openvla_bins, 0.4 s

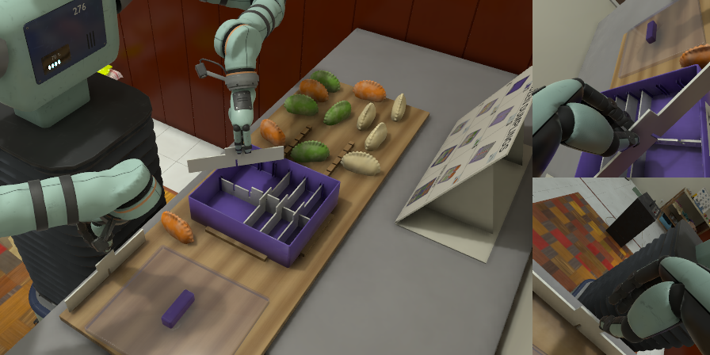R -293 117 951, -1 73 68, -85 -37 38, 15, tips 13 26 105, 18 53 105, 3 53 106. L -50 -62 1077, 1 75 66, -15 -65 74, 0, tips 13 -33 105, 18 -45 106, 3 -45 106. Base. Camera 842, 1 -73 -68

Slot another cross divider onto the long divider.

128 128 128 128 128 128 48 128 128 128 128 128 128 128 128 128 134 134 127 124 84 87 0 128 128 128 128 128 128 128 128 128 128 128 128
